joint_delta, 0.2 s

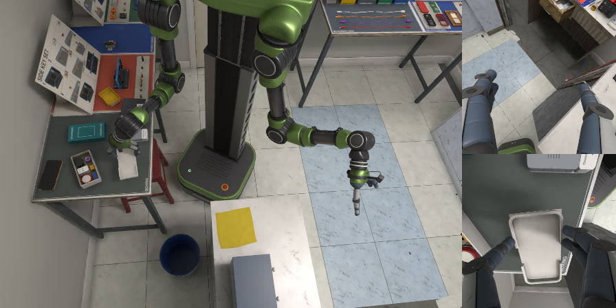R joints -3 -7 119 -31 -86 -131, 450 -253 73, 0 1 -100, -63 77 1, 74, tips 0 -47 145, 12 44 147, -12 44 147. L joints 82 12 118 46 -91 89, 252 739 246, 20 61 -77, 97 -23 7, 126, tips 0 75 145, 12 -74 147, -12 -74 147. Torso joints 680. Base. Camera 856 377 1332, -44 -14 -89, -43 90 6

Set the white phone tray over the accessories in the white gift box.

R612547485604559312485t500510500i500491500m500492500 L500500500499500500500 B500500500
